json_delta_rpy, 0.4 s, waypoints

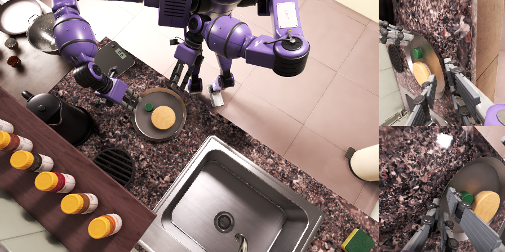R 389 -422 955, 10 38 -92, 49 78 38, 9. L 338 -232 985, 48 -46 -74, -59 45 -67, 23. Camera 804 -252 1888, -29 5 -96, 16 99 0

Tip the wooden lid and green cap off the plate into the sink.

{"right": {"position": {"x": -0.7, "y": -0.1, "z": -0.7}, "rotation": {"roll": -0.2, "pitch": 0.5, "yaw": -0.3}, "grip": 0.00}, "left": {"position": {"x": 5.7, "y": -5.6, "z": -11.2}, "rotation": {"roll": -0.7, "pitch": 0.1, "yaw": 0.5}}}
